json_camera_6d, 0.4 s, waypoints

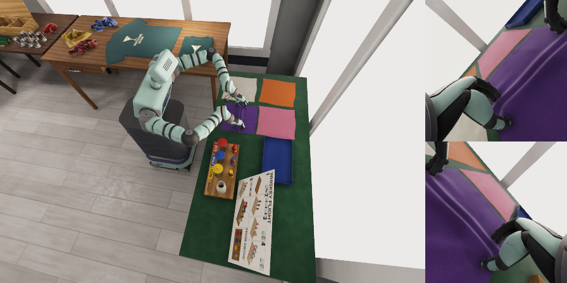R 174 -94 1318, 10 49 87, 98 11 -18, 41, tips 12 9 104, 18 62 105, 3 62 105. L 210 -261 1409, 10 49 86, -98 -11 18, 42, tips 12 -8 104, 18 -62 105, 3 -63 105. Base. Camera 1129, -6 -48 -87
{"right": {"position": [0.174, -0.094, 1.318], "rotation": [0.183, -0.865, 0.467, 0.977, 0.110, -0.180], "gripper": 0.041, "thumb": [0.012, 0.009, 0.104], "index": [0.018, 0.062, 0.105], "middle": [0.003, 0.062, 0.105]}, "left": {"position": [0.210, -0.261, 1.409], "rotation": [-0.186, 0.863, -0.469, -0.977, -0.113, 0.179], "gripper": 0.042, "thumb": [0.012, -0.008, 0.104], "index": [0.018, -0.062, 0.105], "middle": [0.003, -0.063, 0.105]}, "base": [0.000, 0.000, 0.000]}

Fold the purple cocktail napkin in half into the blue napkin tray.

{"right": {"position": [0.179, -0.092, 1.320], "rotation": [0.183, -0.864, 0.468, 0.977, 0.107, -0.183], "gripper": 0.031, "thumb": [0.013, 0.015, 0.105], "index": [0.018, 0.059, 0.105], "middle": [0.003, 0.060, 0.105]}, "left": {"position": [0.215, -0.259, 1.410], "rotation": [-0.185, 0.864, -0.468, -0.977, -0.110, 0.184], "gripper": 0.032, "thumb": [0.012, -0.014, 0.104], "index": [0.018, -0.059, 0.105], "middle": [0.004, -0.060, 0.105]}, "base": [0.000, 0.000, 0.000]}
